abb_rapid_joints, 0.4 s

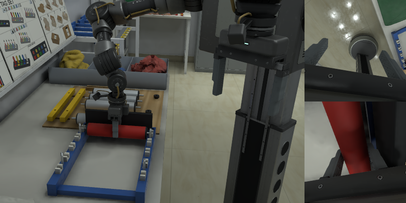R joints 67 53 -109 111 -59 -26 11, 371 -353 55, 1 0 -100, -74 -67 0, 49. L joints 130 27 -129 90 -72 34 147, 564 288 452, 0 0 -100, 0 -100 0, 110. Torso joints 876. Base. Camera 1097 598 691, -64 -66 -39, -73 68 3
T_ROB_R: MoveAbsJ [67.2,53.2,-108.9,111.4,-58.7,-26.3,11.3], vmax, fine, tool0;
T_ROB_R: g_MoveTo 49.3;
T_ROB_L: MoveAbsJ [129.5,27.1,-128.7,90.3,-71.7,34.4,146.8], vmax, fine, tool0;
T_ROB_L: g_MoveTo 110.0;
Set_torso [875.5];
Set_base [0.0,0.0,0.0];

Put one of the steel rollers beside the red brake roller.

T_ROB_R: MoveAbsJ [68.4,53.4,-108.7,113.6,-60.8,-27.3,13.7], vmax, fine, tool0;
T_ROB_R: g_MoveTo 64.3;
T_ROB_L: MoveAbsJ [129.6,27.2,-128.7,90.4,-71.7,34.4,146.8], vmax, fine, tool0;
Set_base [0.0,-0.2,0.0];
